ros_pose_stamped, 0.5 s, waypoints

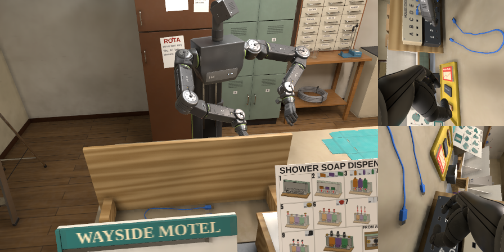R 534 -55 108, 47 -56 -68, 76 65 -1, 16, tips 14 20 91, 14 59 92, 6 37 62, -8 34 56, -18 33 50. L 465 286 167, 48 39 -79, -63 78 0, 16, tips 14 -19 91, 14 -59 92, 5 -36 62, -8 -34 56, -18 -32 50. Base. Camera 1524 -652 1019, -80 25 -54, 32 95 -4
right_pose: {position: {x: 0.5340, y: -0.0555, z: 0.1085}, orientation: {x: 0.384, y: 0.832, z: -0.171, w: 0.361}}
right_gripper: {position: 0.0161}
right_thumb: {thumb_x: 0.0142, thumb_y: 0.0195, thumb_z: 0.0909}
right_index: {index_x: 0.0139, index_y: 0.0595, index_z: 0.0915}
right_middle: {middle_x: 0.0056, middle_y: 0.0370, middle_z: 0.0621}
right_ring: {ring_x: -0.0085, ring_y: 0.0335, ring_z: 0.0556}
right_little: {little_x: -0.0179, little_y: 0.0328, little_z: 0.0500}
left_pose: {position: {x: 0.4647, y: 0.2859, z: 0.1669}, orientation: {x: -0.313, y: 0.891, z: 0.110, w: 0.309}}
left_gripper: {position: 0.0158}
left_thumb: {thumb_x: 0.0139, thumb_y: -0.0195, thumb_z: 0.0906}
left_index: {index_x: 0.0139, index_y: -0.0594, index_z: 0.0916}
left_middle: {middle_x: 0.0054, middle_y: -0.0365, middle_z: 0.0623}
left_ring: {ring_x: -0.0081, ring_y: -0.0335, ring_z: 0.0557}
left_little: {little_x: -0.0176, little_y: -0.0324, little_z: 0.0498}
base: {forward: 0.0000, left: 0.0000, turn_left: 0.000}

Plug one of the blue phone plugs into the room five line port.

right_pose: {position: {x: 0.6040, y: 0.0206, z: 0.0467}, orientation: {x: 0.405, y: 0.823, z: -0.177, w: 0.357}}
right_thumb: {thumb_x: 0.0142, thumb_y: 0.0194, thumb_z: 0.0909}
right_index: {index_x: 0.0137, index_y: 0.0595, index_z: 0.0915}
right_ring: {ring_x: -0.0086, ring_y: 0.0336, ring_z: 0.0551}
right_little: {little_x: -0.0177, little_y: 0.0328, little_z: 0.0501}
left_pose: {position: {x: 0.4728, y: 0.3049, z: 0.1866}, orientation: {x: -0.313, y: 0.863, z: 0.134, w: 0.374}}
left_thumb: {thumb_x: 0.0139, thumb_y: -0.0194, thumb_z: 0.0906}
left_index: {index_x: 0.0139, index_y: -0.0593, index_z: 0.0915}
left_middle: {middle_x: 0.0054, middle_y: -0.0363, middle_z: 0.0621}
left_little: {little_x: -0.0174, little_y: -0.0324, little_z: 0.0498}
